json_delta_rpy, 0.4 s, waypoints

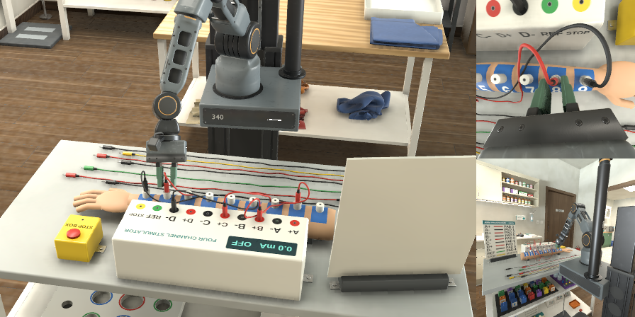R 585 -123 112, 53 6 -84, 10 -99 -1, 20. Base. Camera 1871 184 1035, -83 -8 -54, -10 99 0

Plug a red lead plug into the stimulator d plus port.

{"arm": {"position": {"x": -24.6, "y": -7.8, "z": 47.0}, "rotation": {"roll": -4.9, "pitch": 5.2, "yaw": 4.3}}, "base": {"forward": 0.2, "left": 0.0, "turn_left": 0.0}}
